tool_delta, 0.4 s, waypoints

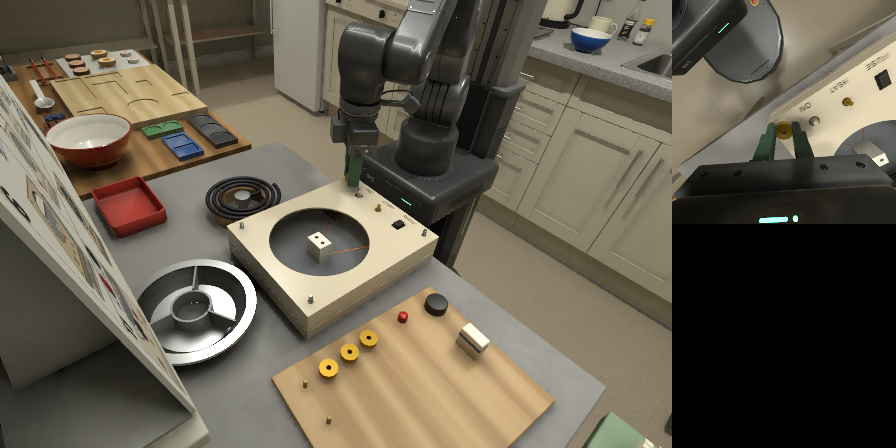R 61 411 628, 0 100 0, 17 0 -99, 22. Base. Camera 1345, 5 65 76, 100 -8 0

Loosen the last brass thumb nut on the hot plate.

R500499500500500417515 B500500500
